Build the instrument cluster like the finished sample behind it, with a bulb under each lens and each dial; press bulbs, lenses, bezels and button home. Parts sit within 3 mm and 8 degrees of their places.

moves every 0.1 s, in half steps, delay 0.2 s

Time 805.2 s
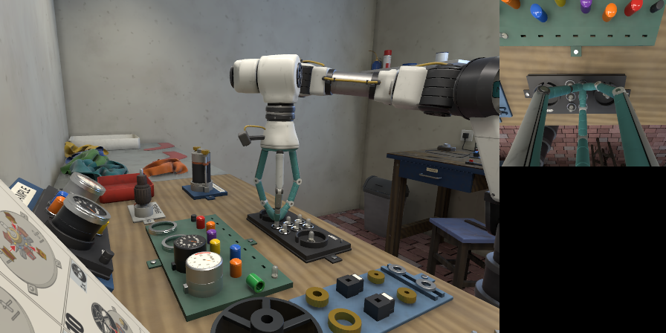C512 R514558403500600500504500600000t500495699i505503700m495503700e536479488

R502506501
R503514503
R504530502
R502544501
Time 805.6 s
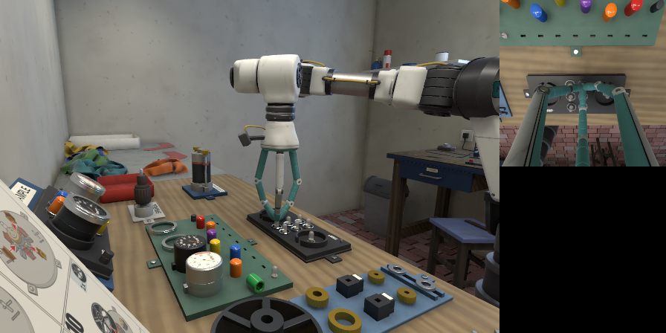C512 R514558403499600500504500600000t500495699i505503700m495503700e537479488

R502544501
R500538500
R500516500
R501494503
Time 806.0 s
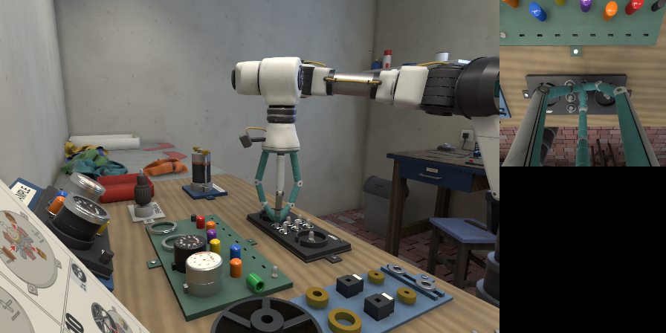C512 R514559403499600500504501600000t500495699i505503699m495503698e537480488

R503486503
R513482505
R531484513
R547490522500500500500
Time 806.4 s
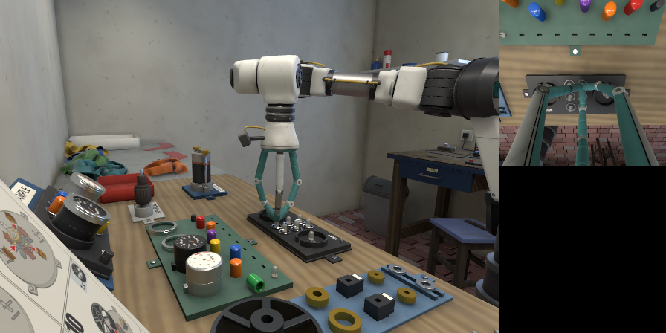C512 R514558403500600500504500600000t500494699i505502700m495502700e537480489

R543506521
R527524514
R512538503e503512508
R503544499e500512504
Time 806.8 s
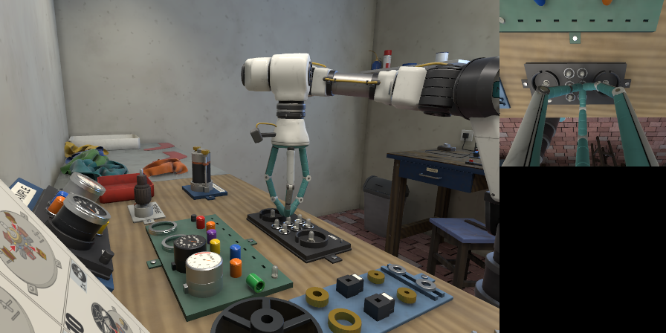C512 R520558407500600500504500600000t500494699i505502700m495503700e539480493

R503544499
R500538500
R500516500
R501494503
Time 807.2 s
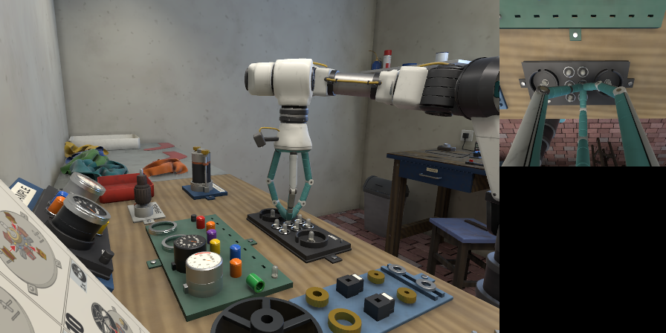C512 R521559406499600500504501600000t500496698i505503699m496504699e539480493

R504484502
R511482505
R531484513
R547490522
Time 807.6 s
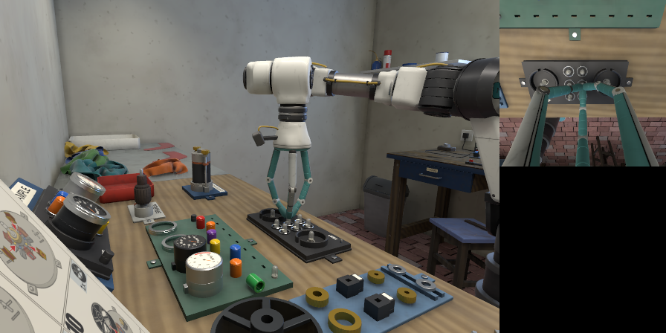C512 R521557407500600500504500600000t500495699i505502700m496503700e540480493

R543506521
R528522512
R510538502
R503544499
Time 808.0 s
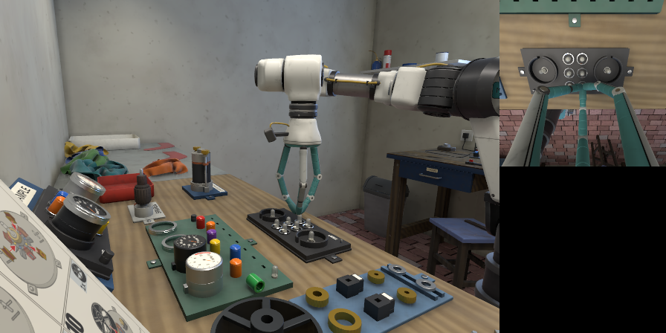C512 R527558410500600500504500600000t500495699i505502700m496503700e542480497

R502544501
R500536500
R500516500e502504505
R500494500e503494503
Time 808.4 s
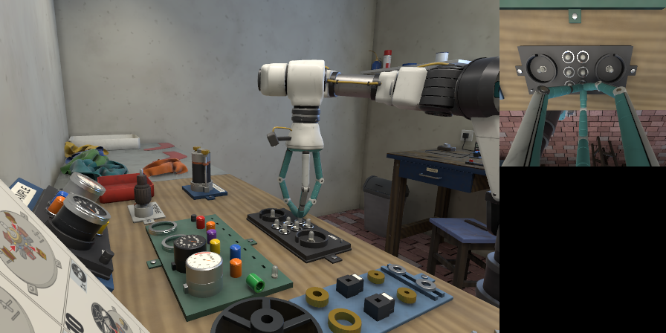C512 R528559410499600500504501600000t500496698i505503699m496504699e542481497

R503484497e503490503
R508482491e500490500
R518484473
R525492456
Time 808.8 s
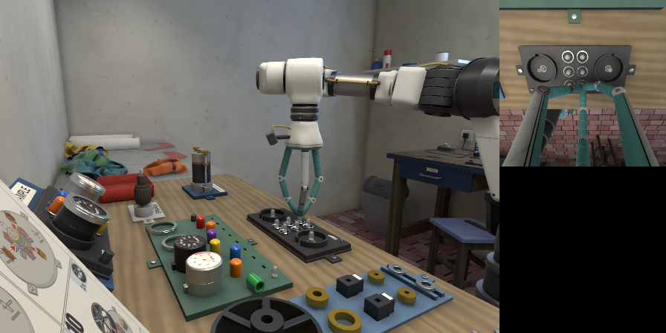C512 R528557410500600500504500600000t500495699i505502700m496503700e542480497

R522508459
R515524474
R508538491
R505544498
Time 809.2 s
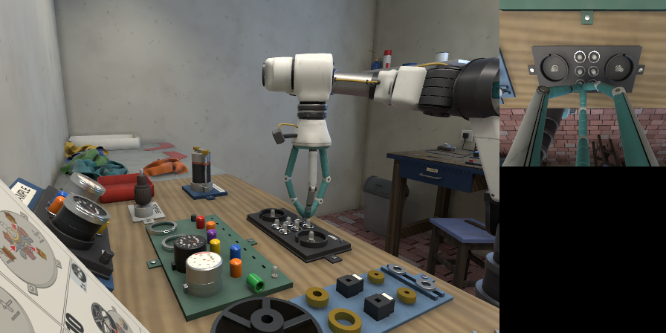C512 R531558404500600500504500600000t500495699i505502700m496504700e538479491

R502544501
R502536501
R501514503
R501492503
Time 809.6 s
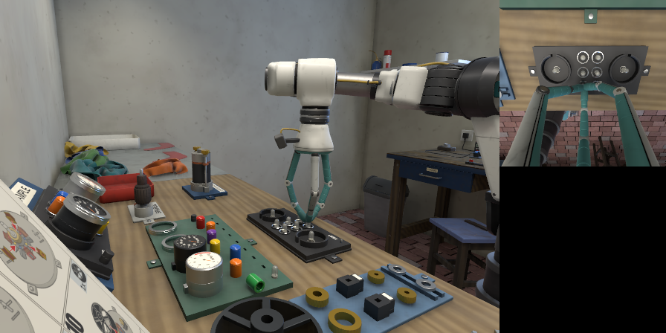C512 R531559403499600500504500600000t500496697i505504700m497507699e538480491

R498484499
R493480495
R477484483e495490487
R460492476i493496497m507494497e490492478
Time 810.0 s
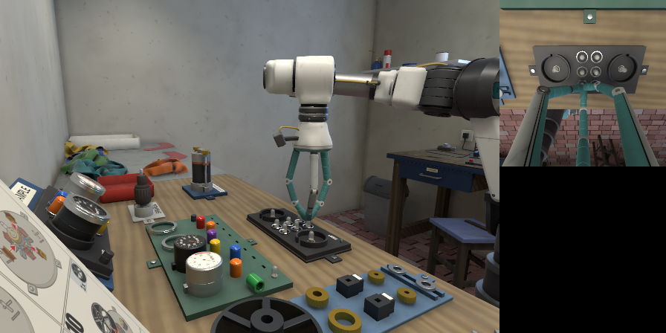C512 R531557403500600500504500600000t500496699i504502700m496504700e538479491

R464508478i491496496m508493496
R478524486
R493538495
R501544498
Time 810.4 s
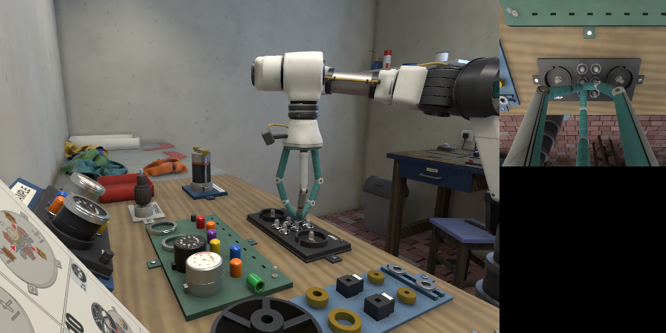C512 R525557400500600500504500600000t500495699i505502700m496504700e537478488

R503544499
R502536501
R501514503
R501494503
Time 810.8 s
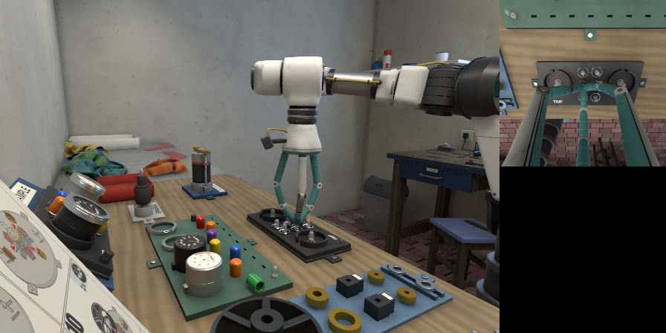C512 R524559400499600500504500600000t500496698i505504698m496505699e536480487

R502490501
hold
hold
hold
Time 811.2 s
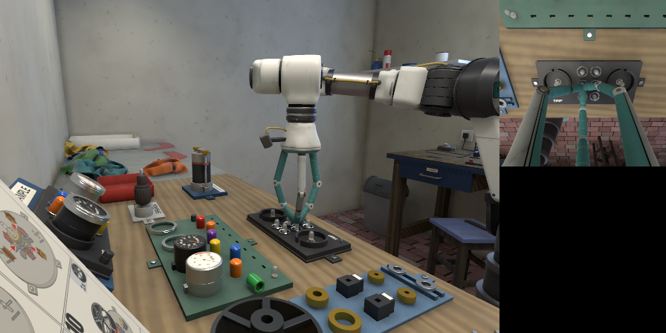C512 R524558400500600500504500600000t500495699i505503700m496502700e536479487

R499492497
R492486494
R475486483
R461494475
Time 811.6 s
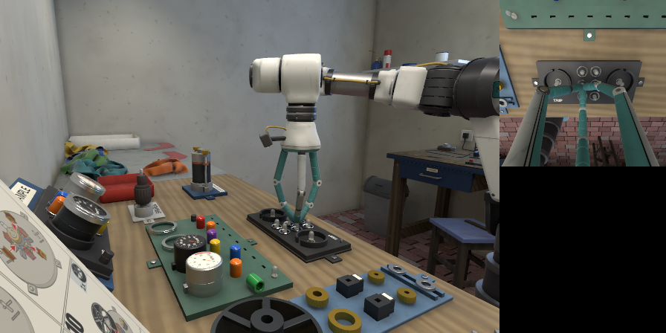C512 R524557400500600500504500600000t500495699i505503700m495503700e536479487

R465510476e489504480
R478526486e494506489
R495538496
R501544498
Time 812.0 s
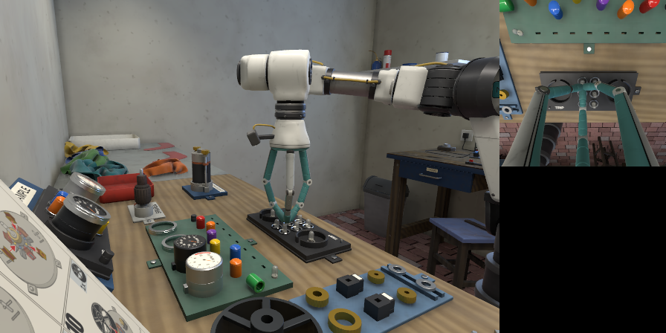C512 R518558397500600500504500600000t500495699i505503700m495503700e534479483

R503544499
R500536500
R499516502i491493498m509494497
R501494503
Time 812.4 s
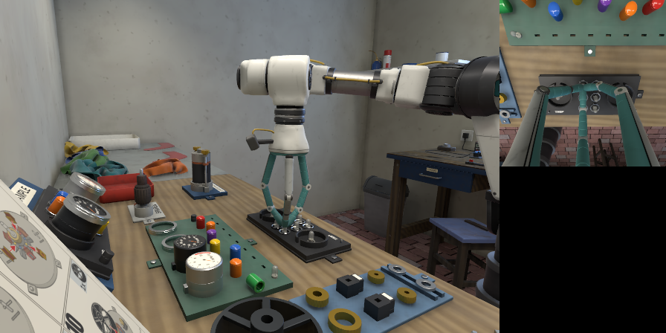C512 R517559396499600500504500600000t500496698i505505698m495504699e534479483

R504484500
R511480494
R531484478
R551488463
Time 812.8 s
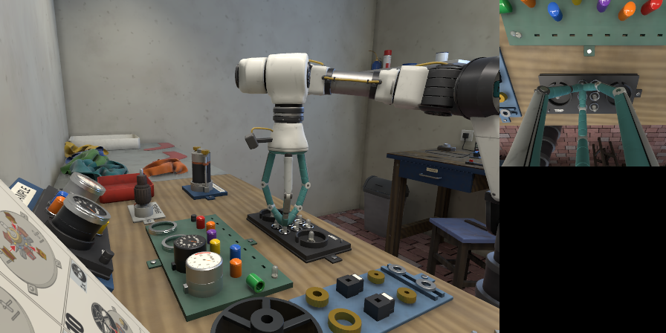C512 R518557396500600500504500600000t500495699i504503700m495502700e534479483

R564496451
R565500450
R548512464e489498474
R528524481
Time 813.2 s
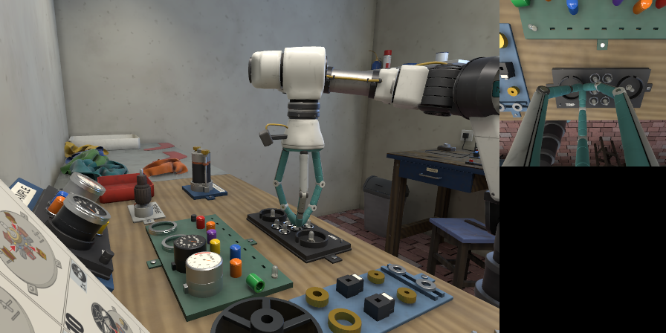C512 R526556389500600500504500600000t500495699i504503700m495502700e531478477

R511538494
R504544500t500504499i494496497m508496497
R502544501t500506499i492494497m509495497
R500536500t500505499i491494497
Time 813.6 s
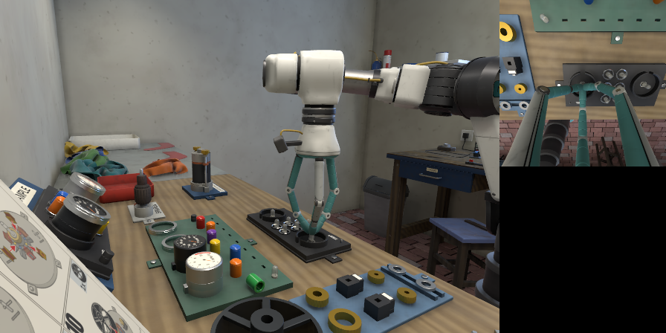C512 R530559387499600500504500600000t500496698i505504699m495503699e530478475

R499514502
R501494503
R501490503
hold
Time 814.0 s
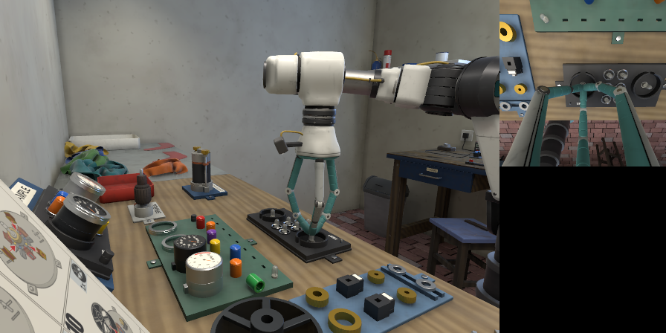C512 R529559387500600500504500600000t500496699i504503699m495504699e530478475

hold
hold
hold
R500490496t500504498i494496497m508496497
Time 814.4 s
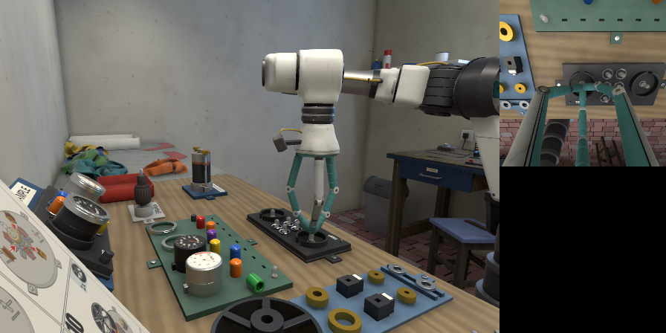C512 R530558387500600500504500600000t500495699i504503700m495503700e531478475

R495482491500498500500t500497499i501500498m500500498
R481476479500494500500t500489500i509505499m491505499
R464476467500488500500t500487501i512507500m488507500
R441480449500482500500m490506501
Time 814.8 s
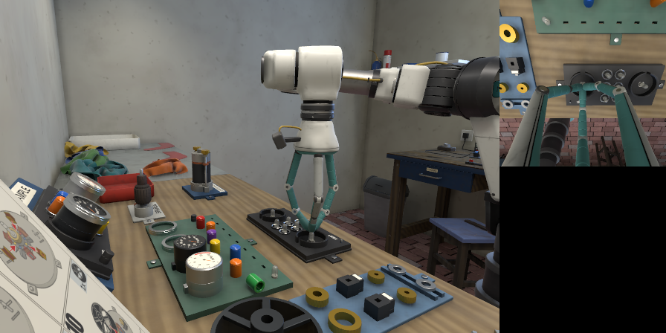C512 R528556386500600500503500600003t500491699i506503698m493503699e530477474

R424482433500478500500e483494434
R413486424500474500500
R408490419499474502500
R408496419499474502500
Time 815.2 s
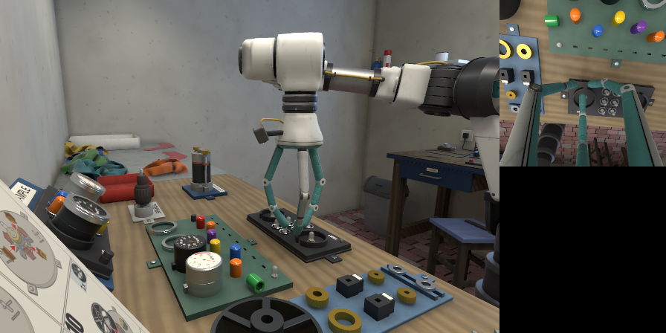C512 R516553376501600500491500600025t500481700i517510699m484509700e527476463

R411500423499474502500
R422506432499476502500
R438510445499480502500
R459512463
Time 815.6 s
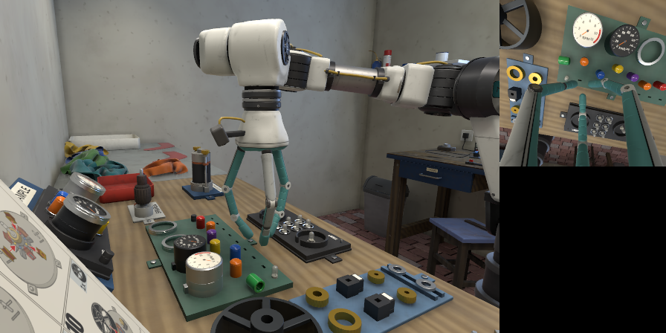C512 R500552363501600500475500597025t500481700i517510699m484509700e525477448

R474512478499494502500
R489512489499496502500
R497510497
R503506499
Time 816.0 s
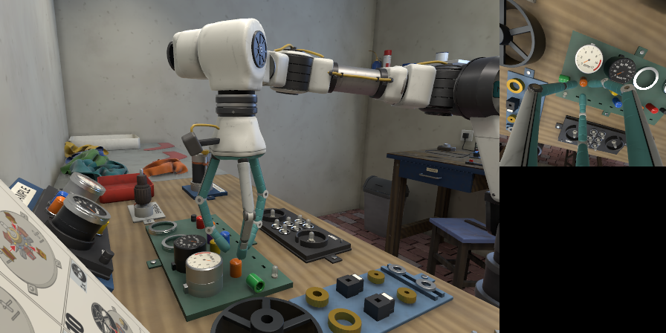C512 R494555358501600500470500595025t500481700i517510699m484509700e524479441

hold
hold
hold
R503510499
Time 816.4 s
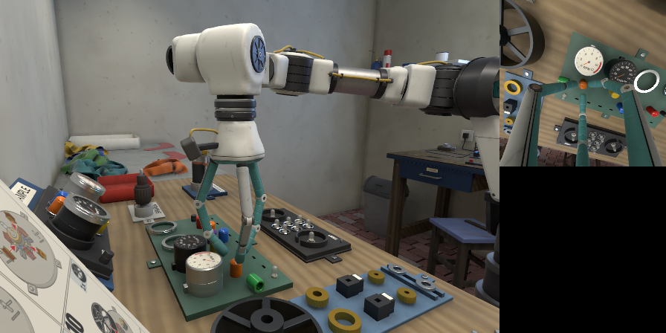C512 R494556358500600500469500595025t500481700i517510699m484509700e524480442

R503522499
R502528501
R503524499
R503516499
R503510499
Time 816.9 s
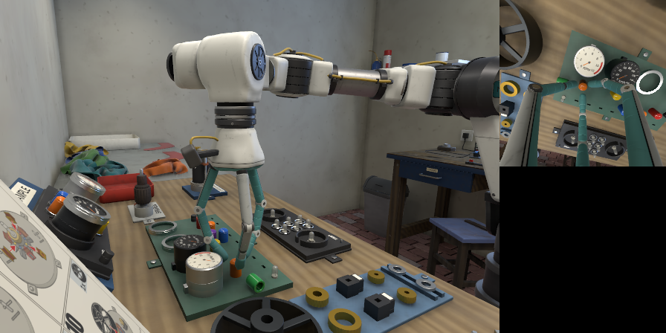C512 R494559358500600500469500595025t500481700i517510699m484509700e524482442

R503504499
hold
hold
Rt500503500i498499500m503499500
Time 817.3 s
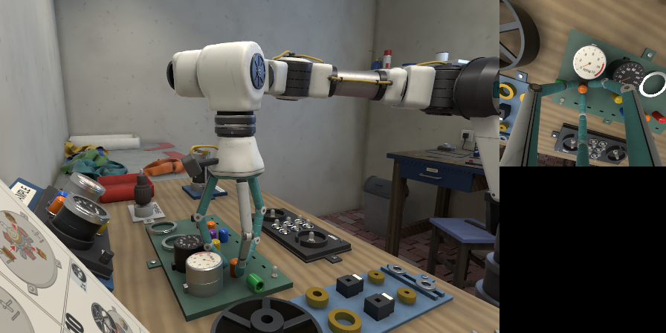C512 R494561358500600500469500595025t500481700i517510699m484509700e524483442

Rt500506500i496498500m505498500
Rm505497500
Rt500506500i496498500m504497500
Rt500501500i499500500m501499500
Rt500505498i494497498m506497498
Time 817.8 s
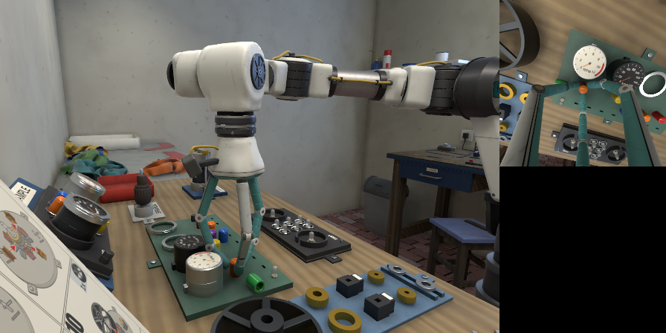C512 R494561358500600500469500595017t500486700i514508700m488507700e524483442

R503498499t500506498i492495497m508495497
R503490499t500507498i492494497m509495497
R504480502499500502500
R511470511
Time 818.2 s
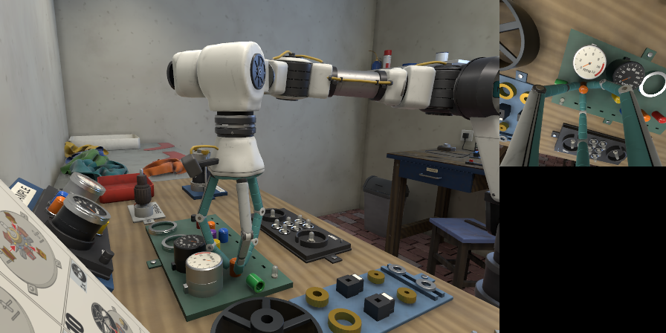C512 R494561358500600500469500595015t500488700i513508699m488507700e524482442

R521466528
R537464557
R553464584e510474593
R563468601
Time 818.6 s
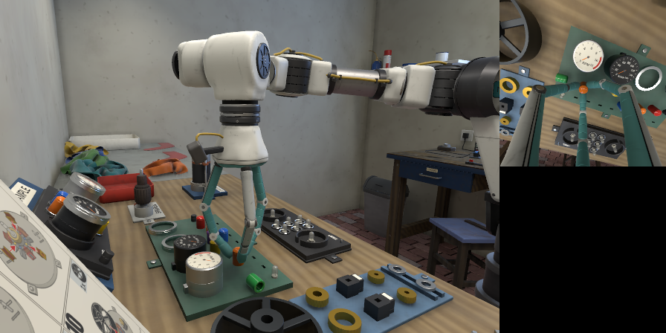C512 R496556362499600500469500595015t500488700i513508699m489507700e525480447

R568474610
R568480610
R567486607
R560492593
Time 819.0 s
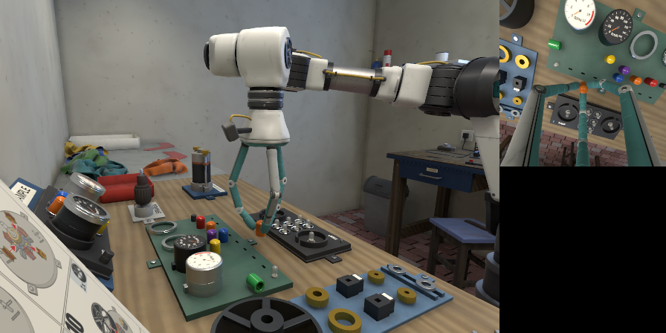C512 R507551380499600499469500595015t500488700i513508699m489507700e528476468

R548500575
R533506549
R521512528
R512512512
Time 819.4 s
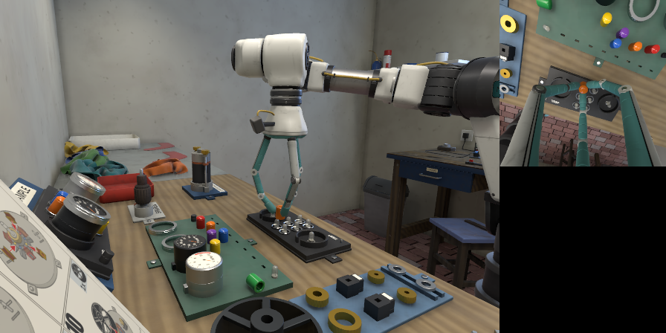C512 R516551395499600499469501595015t500488700i513508699m489507700e534477482

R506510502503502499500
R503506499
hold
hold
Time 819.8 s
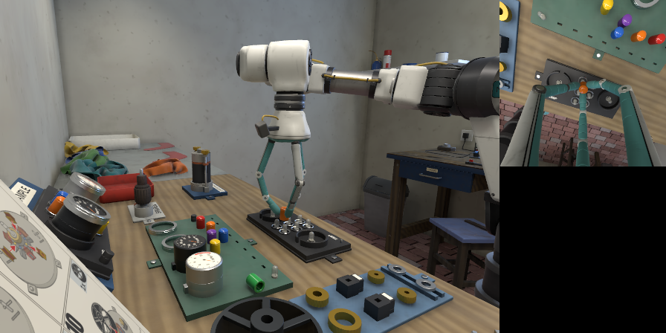C512 R517553396500600500470500595015t500488700i513508699m489507700e534478483

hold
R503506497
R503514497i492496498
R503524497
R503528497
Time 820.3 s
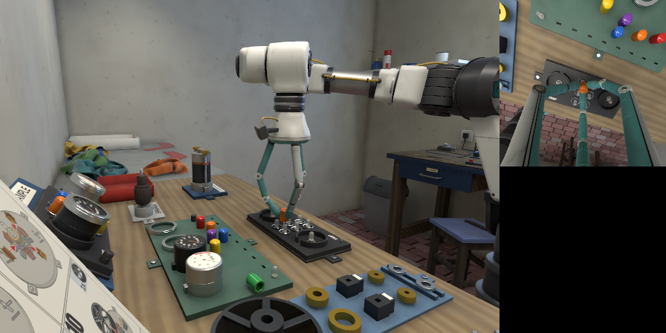C512 R518554396500600500470500595015t500488700i513508699m489507700e534478483

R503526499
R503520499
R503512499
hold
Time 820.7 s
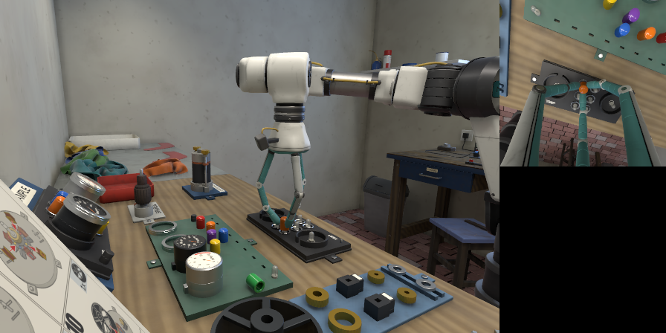C512 R518559396500600500470500595015t500488700i513508700m489507700e534480483

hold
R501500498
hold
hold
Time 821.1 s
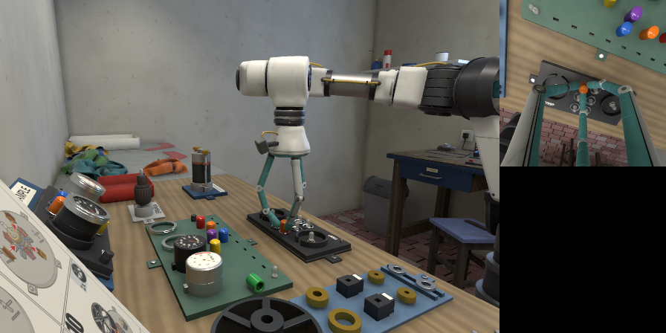C512 R518560396500600500470500595014t500488700i513508700m489507700e534481483

hold
Rt500504499i495496498m507497498
Rt500501499i498499499m502499499
Rt500499500i501500500m499500500
Rt500499500i501501500m499501500
Rt500498500i502501500m499501500
Rt500498500i502501500m498501500
Rt500494500i504502500m496502500
Rt500495500i502501500
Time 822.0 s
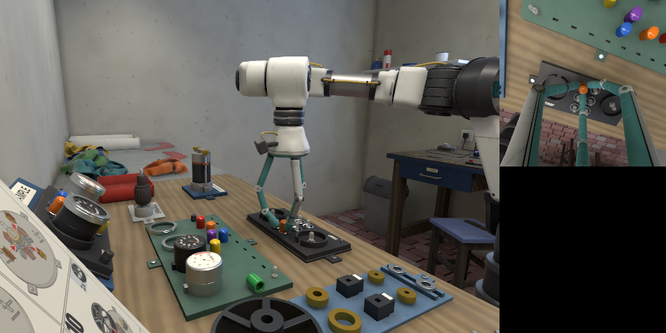C512 R517560396500600500470500595019t500485700i514509700m487508700e534481483

Rt500497500
hold
R503496499i500499500
R503486499
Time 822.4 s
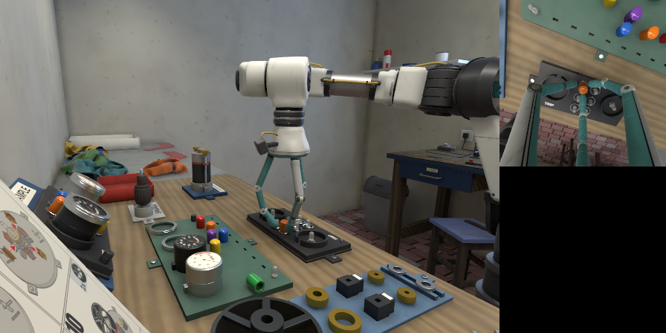C512 R517560396500600500470500595027t500481700i517510700m483510700e534481483

R503474499e504486506
R497462492500504500500e502480501
R488458482500512500500
R474464465500524500500
R459474452500534500500
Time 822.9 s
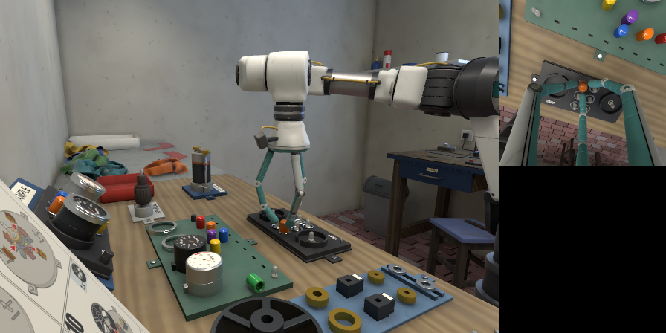C512 R517556396500600500471500596027t500481700i517510700m483510700e534478482

R453484443500542500500
R447490440499544502500
R448494439499546502500
R447498440499546502500
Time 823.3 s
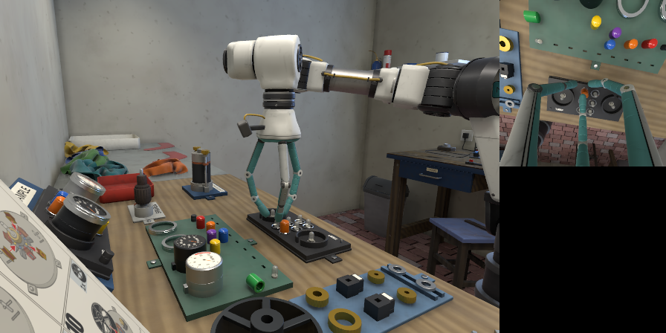C512 R510551388500600500491500600027t500481700i517510700m483510700e530476472

R450502439500546500500
R449506441499544502500
R457508449501538503500
R463510458501532503500
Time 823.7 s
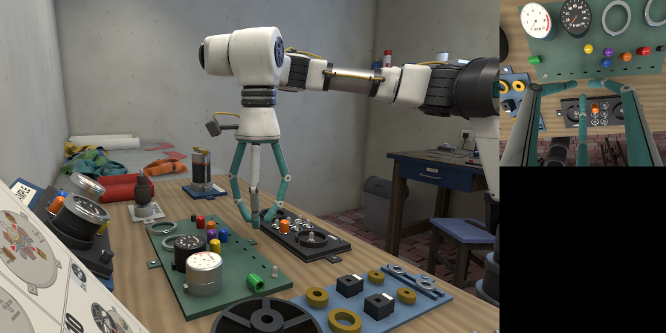C512 R500551378501600500518500598027t500481700i517510700m483510700e527477461

R478512471499522502500
R486514481499514502500
R495514491
R499510497
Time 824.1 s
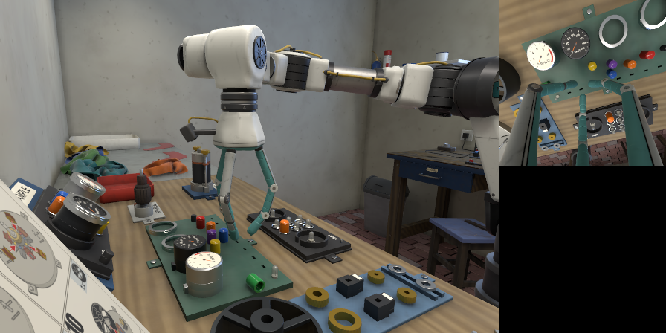C512 R494553371500600500536500593027t500481700i517510700m483510700e525478454

R501506498
hold
hold
hold
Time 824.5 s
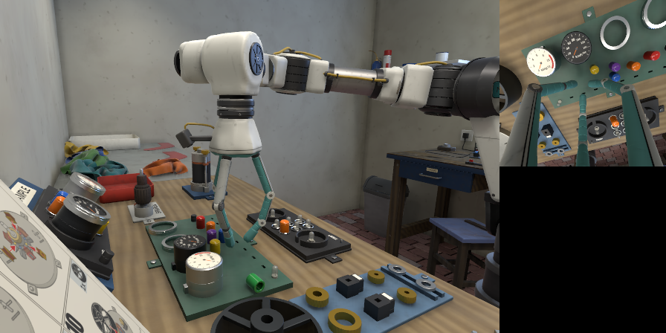C512 R493555370500600500538500593027t500481700i517510700m483510700e525479453

R499496506e501496507
R496492514e503496514
R492488529500498500500e503496523
R487486540e506496533
R479484559500496500500
